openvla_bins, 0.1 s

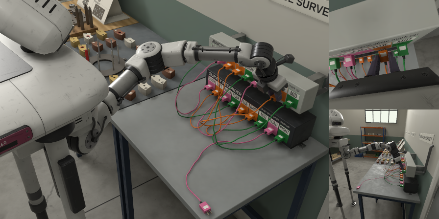R 391 -50 1280, 41 52 75, 56 50 -66, 24. Base. Camera 941, 0 -80 -60

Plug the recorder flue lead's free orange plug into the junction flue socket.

130 127 129 128 128 128 0 128 128 128
